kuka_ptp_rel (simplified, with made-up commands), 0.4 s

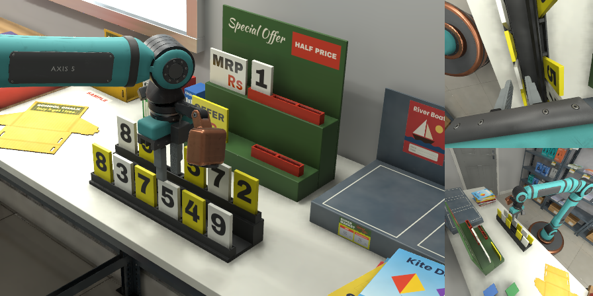R joints 29 -4 104 0 80 69, 543 -272 124, 0 0 -100, 99 -14 0, 26. Camera -415 -1052 844, 73 50 -48, 57 -82 1

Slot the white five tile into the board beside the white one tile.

PTP_REL {A1 -0.01, A2 0.08, A3 1.14, A4 0.00, A5 -1.22, A6 0.01}
